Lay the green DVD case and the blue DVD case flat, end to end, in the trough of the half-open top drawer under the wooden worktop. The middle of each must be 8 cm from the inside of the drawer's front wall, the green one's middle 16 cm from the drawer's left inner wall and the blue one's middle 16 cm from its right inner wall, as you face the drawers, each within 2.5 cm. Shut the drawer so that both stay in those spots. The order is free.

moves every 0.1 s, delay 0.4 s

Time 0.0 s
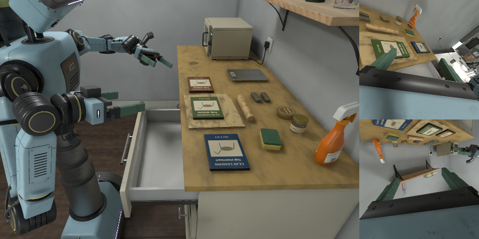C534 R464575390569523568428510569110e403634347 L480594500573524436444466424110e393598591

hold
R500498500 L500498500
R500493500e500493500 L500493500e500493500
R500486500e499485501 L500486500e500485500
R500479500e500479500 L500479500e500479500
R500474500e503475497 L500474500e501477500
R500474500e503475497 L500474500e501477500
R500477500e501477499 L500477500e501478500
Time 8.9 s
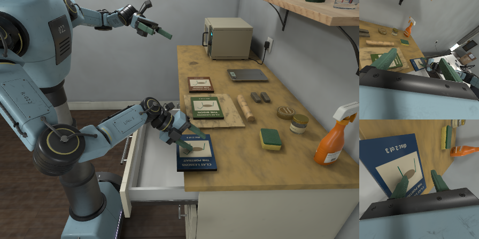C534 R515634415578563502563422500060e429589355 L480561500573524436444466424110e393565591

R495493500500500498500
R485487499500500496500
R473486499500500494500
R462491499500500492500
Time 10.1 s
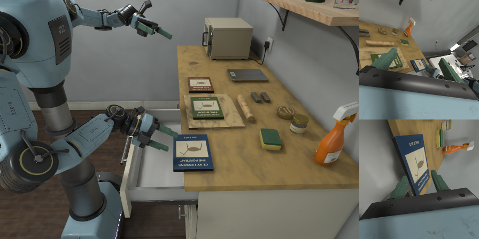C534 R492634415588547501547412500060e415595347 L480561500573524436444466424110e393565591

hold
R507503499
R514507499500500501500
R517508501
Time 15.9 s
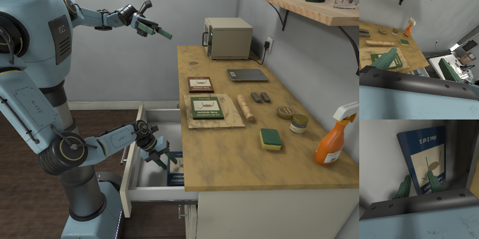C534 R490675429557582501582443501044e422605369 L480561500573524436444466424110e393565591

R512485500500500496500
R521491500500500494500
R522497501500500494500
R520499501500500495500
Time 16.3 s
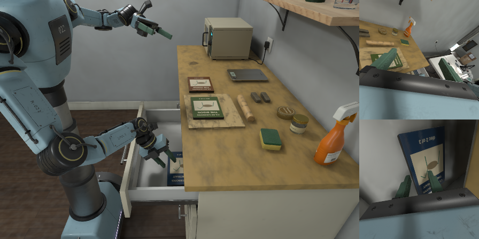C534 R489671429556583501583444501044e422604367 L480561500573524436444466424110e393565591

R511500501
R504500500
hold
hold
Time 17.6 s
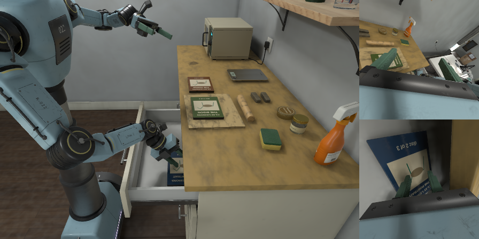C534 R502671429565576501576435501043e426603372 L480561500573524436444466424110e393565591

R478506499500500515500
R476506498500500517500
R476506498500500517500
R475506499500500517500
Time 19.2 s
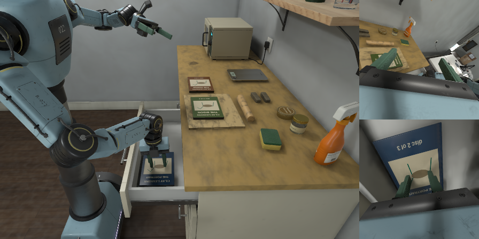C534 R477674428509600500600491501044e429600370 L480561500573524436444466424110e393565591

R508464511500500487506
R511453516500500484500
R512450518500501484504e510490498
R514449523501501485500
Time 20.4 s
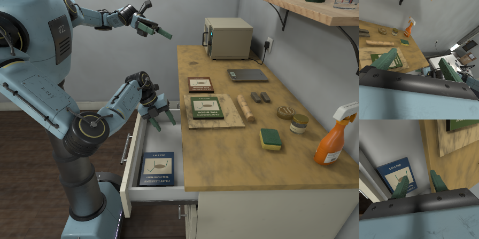C534 R487635447547588501588453501057e438593376 L480561500573524436444466424110e393565591

R544499536502489492500
R545501536501488493500
R545502536501488493500
R545502536502488493500
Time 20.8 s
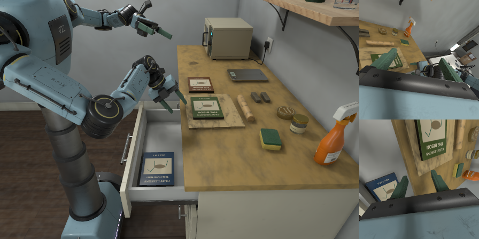C534 R500623463559581506581441507060e445587389 L480561500573524436444466424110e393565591

R543502535502488493500
R536501529502490494500
R527501522502493495500
R514501511501496497500
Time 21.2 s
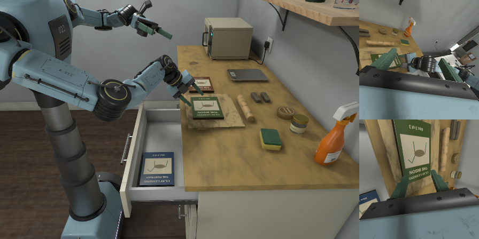C534 R517623476564575516573434517060e449582403 L480561500573524436444466424110e393565591

R505501503
hold
hold
hold
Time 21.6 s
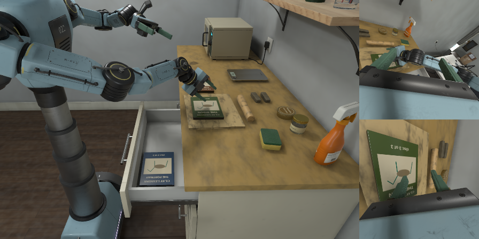C534 R535623491567568529563427526060e449575420 L480562500573524436444466424110e393565591

hold
hold
R500501499
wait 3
R500508500
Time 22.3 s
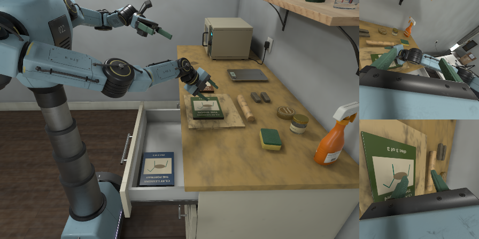C534 R536623492568567530562426527060e448575422 L480561500573524436444466424110e393565591

R500515500
R499517501
R500513501
R500510500
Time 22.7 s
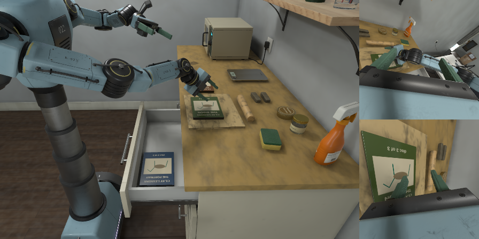C534 R536624492568567530562426526060e448575422 L480561500573524436444466424110e393565591

R500507500
R499504500
R497503500
R494503500
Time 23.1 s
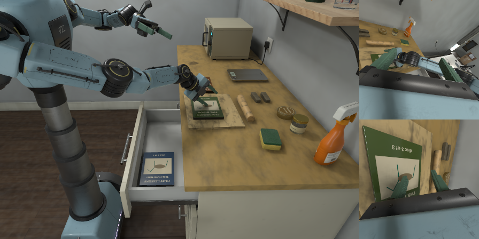C534 R536630492568567530562426526060e446576425 L480561500573524436444466424110e393565591

R489503499500500500500
R482503498500500499500
R477502498501500499500e501514473
R472502498501500499500
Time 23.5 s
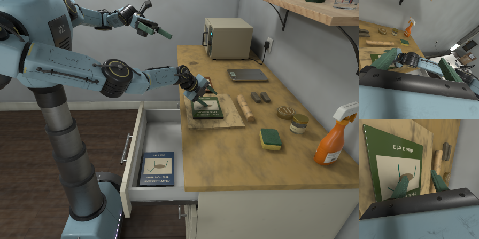C534 R536631492568567530561426526059e446577425 L480561500573524436444466424110e393565591

R470502498501500498500
R473502499
R479502499501501499500
R487502500
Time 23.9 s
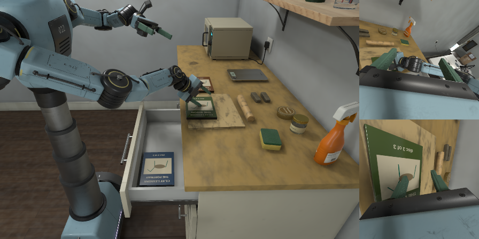C534 R527631492569566531560424526059e446581417 L480562500573524436444466424110e393565591

R494502499500500500500
R496502499
R497501499
R497498500500500499500
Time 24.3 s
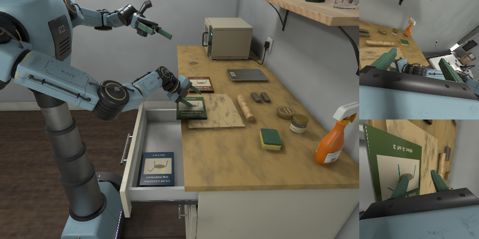C534 R517631491571563531558422525059e445587409 L480561500573524436444466424110e393565591

R495493500501500498500
R487487499502502497500
R478486497502505495500
R470491497501510494500
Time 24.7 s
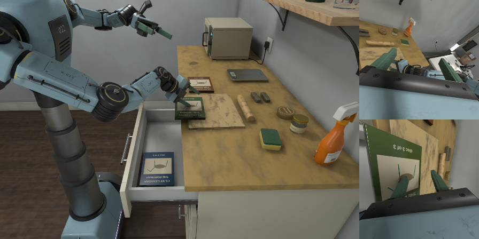C534 R516631491571563531558422525060e444588408 L480561500573524436444466424110e393565591

R466497497501514494500e486516507
R464500497502517494500e484516512
R468503497502517495500
R478512497501514495500
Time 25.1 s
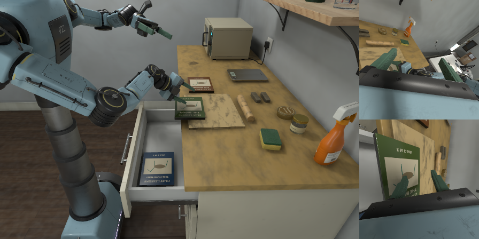C534 R509626490576558529554419520060e443590405 L480561500573524436444466424110e393565591

R488520498500511495500
R496524498500509496500
R499521499500506497500
R500512500
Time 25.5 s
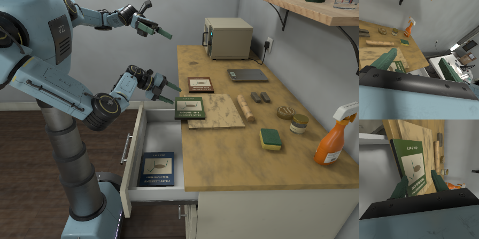C534 R494627489585551512551414506060e436597409 L480561500573524436444466424110e393565591

hold
R500500500500500500500
R500500500
R501501500
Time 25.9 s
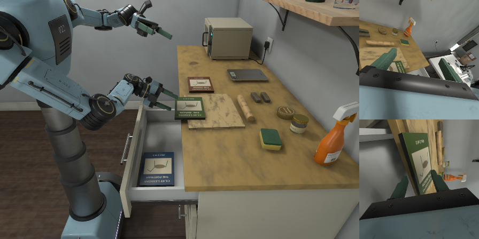C534 R493636488589546501546411500060e430601415 L480561500573524436444466424110e393565591

R507504500500501500500
R512507501
R515508501500501500500
R515508501
R512506501500501501500
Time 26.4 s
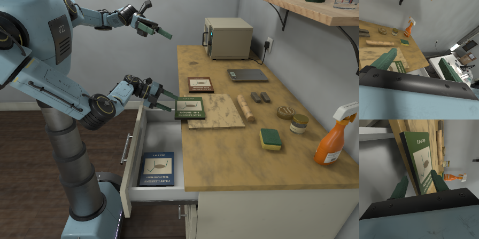C534 R493637488589546501546411500060e430602415 L480561500573524436444466424110e393565591

R508505500500500501460
R505502500500500500460
R503499500500500500460
R501497500500500500468
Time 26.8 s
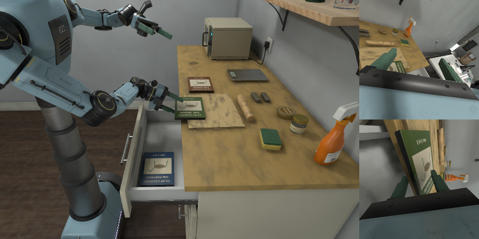C534 R499640489589546500546411500060e430600418 L480561500573524436444466424110e393565591

R502496500
R502497499
R503495499
R502489499
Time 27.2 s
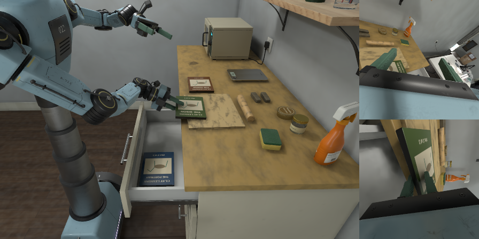C534 R502640489589546500546411499026e431599420 L480561500573524436444466424110e393565591

R501482499
R500478499
R499477499e509493495
R499478500
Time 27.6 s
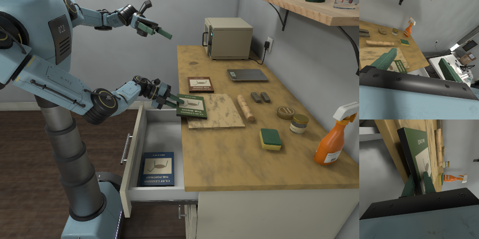C534 R502637489589545500545411499022e431599419 L480561500573524436444466424110e393565591

R499482500
R500489500
hold
R500499500
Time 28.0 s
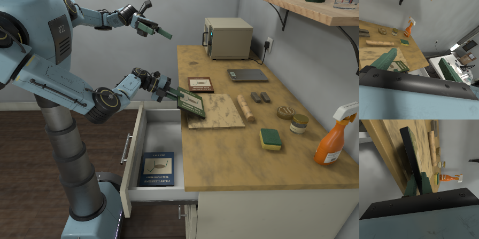C534 R502628489589546500546411500014e434597417 L480561500573524436444466424110e393565591

hold
R497499499500500500508
R482497495500500502500
R466495490500500505500
R454493487500499507500
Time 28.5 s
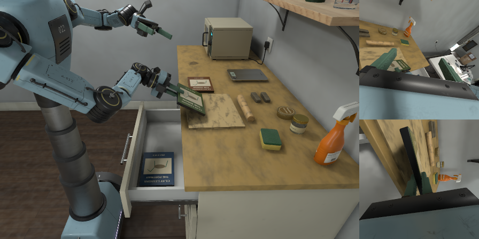C534 R502624489588547499547412500014e436595417 L480562500573524436444466424110e393565591

R449495485500499509500e492512483
R453506485500500510500
R463520486500500511500
R484537490500500510500
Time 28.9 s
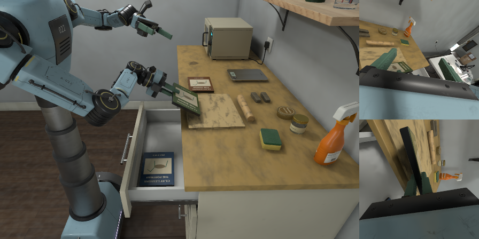C534 R495623487587550500550413500014e435598414 L480562500573524436444466424110e393565591

R506547496500500508500
R519549499499500507500
R524543500500499505500
R526538501500499504500
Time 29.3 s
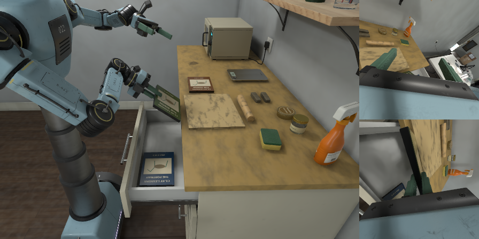C534 R475625480579562501562421500014e430604407 L480561500573524436444466424110e393565591

R528535500500500503500
R526529501500500502500
R522524501500499502500
R511518501500499502500
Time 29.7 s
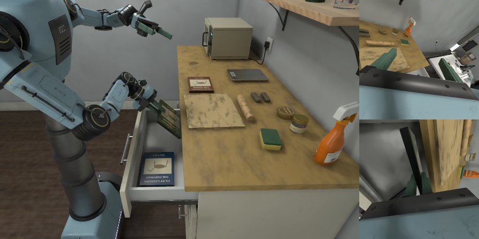C534 R481645479572570501570428501014e427606406 L480562500573524436444466424110e393565591

R502514501501500503500
R496516500500500504500
R495520499500500506508
R494523499500500507508
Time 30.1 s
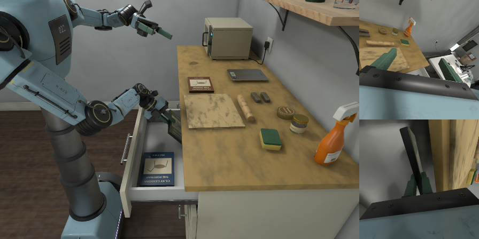C534 R492658479569573500573431501014e428604411 L480562500573524436444466424110e393565591

R494525498500500508508
R494523498500500508508
R495520499500500507508
R495516499500500506508
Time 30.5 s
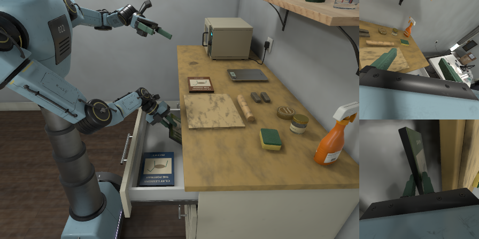C534 R492664480567574501574433501020e427605413 L479561500573524436444466424110e393565591

R497511499500500505508
R498507499
R499503500500500502514
R499501500500500502500
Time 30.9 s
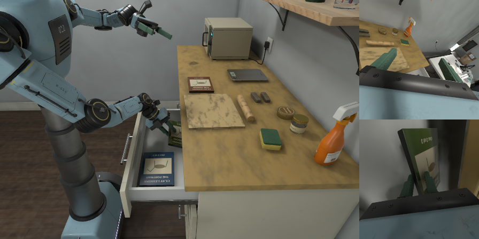C534 R490672479561579501579439501029e425605415 L480561500573524436444466424110e393565591

R499498501500500502500
R498497500500500502500
R496495500500500502500
R498489499e505499493
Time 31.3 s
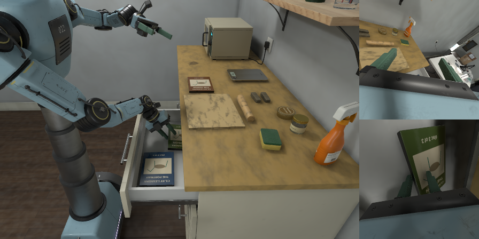C534 R489676479558581501581442501043e425605417 L480561500573524436444466424110e393565591

R503484500500501498500e507497494
R513486500500500495500
R520492501500500494500
R523496500500500495500
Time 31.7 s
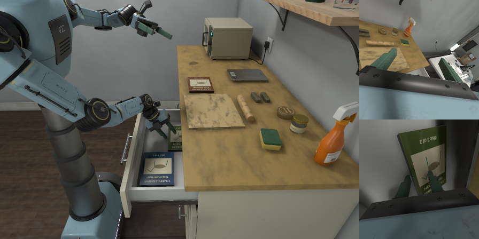C534 R488674479556583501583444501044e425605416 L480561500573524436444466424110e393565591

R519498501500500495500
R511500500
R504500500
hold
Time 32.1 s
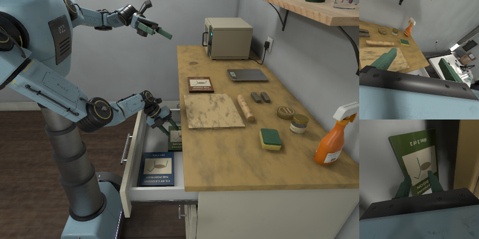C534 R493669479560580501580440501044e428603415 L480561500573524436444466424110e393565591

hold
hold
hold
R504505500500500499500
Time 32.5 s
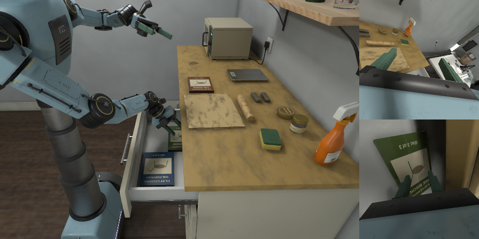C534 R498669479563577501577437501044e429602417 L480561500573524436444466424110e393565591

R509509500500500498500
R507509501
R502506500
R499504500500500501500
R497504499500500503500
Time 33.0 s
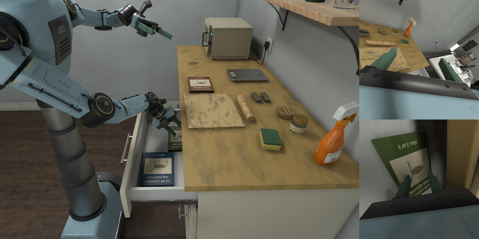C534 R500670479564577501577436501044e429602418 L480561500573524436444466424110e393565591

R493504499500500506500
R488505497500500509500
R482506497500501513500
R478507496500501515500
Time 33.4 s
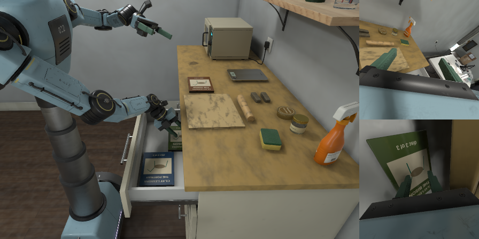C534 R501672479564576501576436501043e429601421 L480561500573524436444466424110e393565591

R476507497500500517500
R475507497499500518500
R475507497499500517500
R475507497500500517500
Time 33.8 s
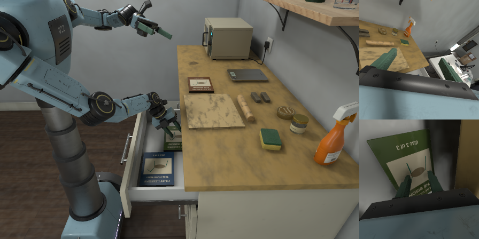C534 R495672479553585501585447500043e429601419 L480561500573524436444466424110e393565591

R475507497500500517500
R476507497500500516500
R481506498500500512500
R489504498500500507500
